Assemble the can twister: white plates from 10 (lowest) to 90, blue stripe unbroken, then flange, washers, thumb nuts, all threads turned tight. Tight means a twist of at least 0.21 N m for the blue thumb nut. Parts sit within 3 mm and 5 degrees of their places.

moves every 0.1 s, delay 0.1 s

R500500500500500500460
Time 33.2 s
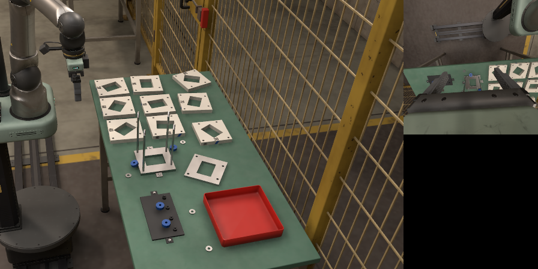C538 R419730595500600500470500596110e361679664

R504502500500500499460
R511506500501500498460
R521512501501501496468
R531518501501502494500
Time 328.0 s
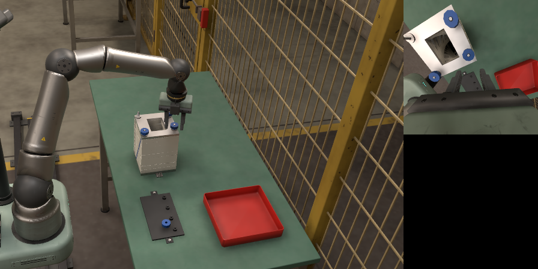C538 R502766593500600500600500507042e416691568

R499521459500466500500
R499521459499465500500
R499521458499465500500
R499522458500465500500
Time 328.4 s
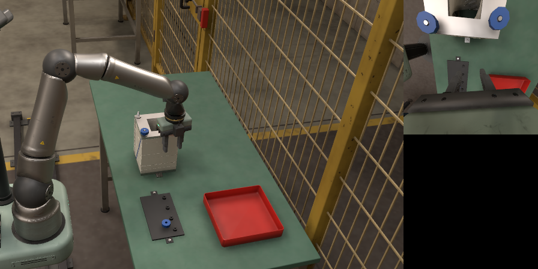C538 R501775575500600500582500557042e418686556

R500523459500465500500
R499522459500465500500
R499522459500465500500
R500522458500465500500
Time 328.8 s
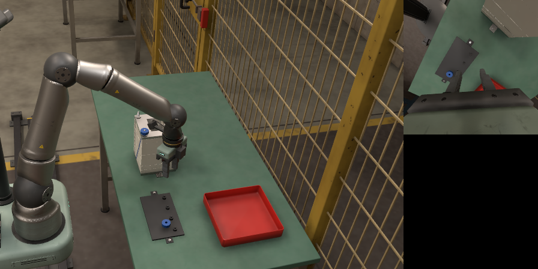C538 R501786556500600500541500591042e422684548

R500521460500466500500
R499519463499469500500e510501492
R499518467499472500500e510502495
R500519473500477500500
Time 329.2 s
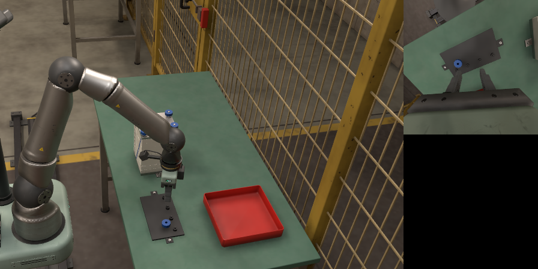C538 R501795540500600500494500600042e427684543

R500521477500481500500
R500526484500486500500
R500529490500491500500
R500524494
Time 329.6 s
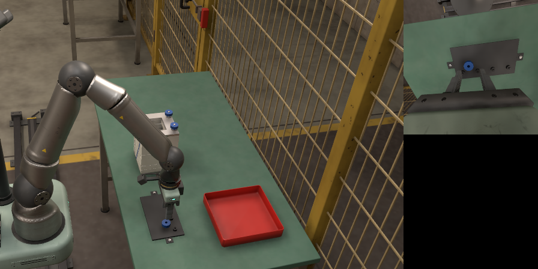C538 R501806532499600500471500596042e435687543

R499515498500499499500
R499507500
R500502500
hold
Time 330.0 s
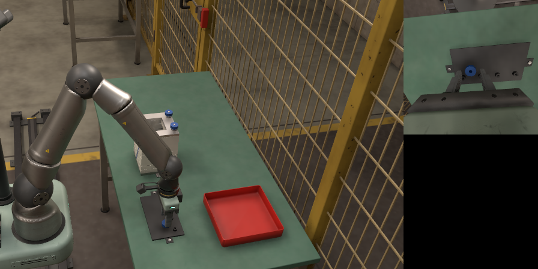C538 R501810531500600500471500596042e437688544

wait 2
R501505500
R501510500
R501511500
R500509500
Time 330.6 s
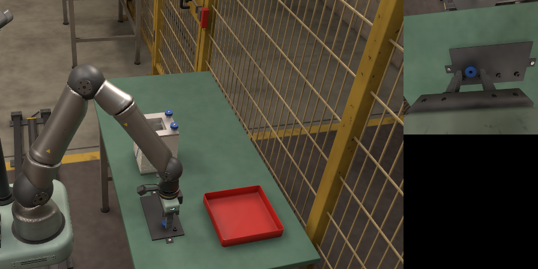C538 R501813531500600500471500596042e440690545

R500506500
R500503500
hold
R500501500
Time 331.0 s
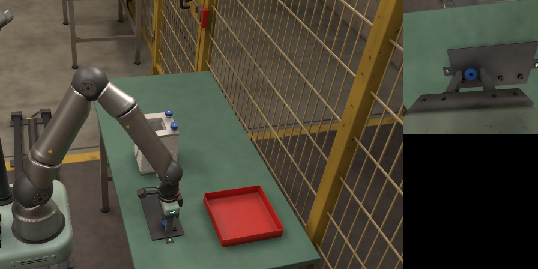C538 R501815531500600500471500596042e441690545

R500501500500500500460
R500500500500500500460
R500500501500500500472
hold
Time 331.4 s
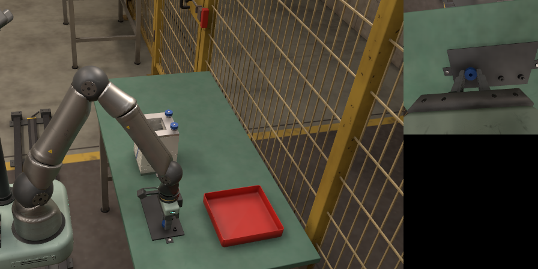C538 R501815531500600500471500596027e441690545

R500500500
hold
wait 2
R500491500
R500481501500499500500
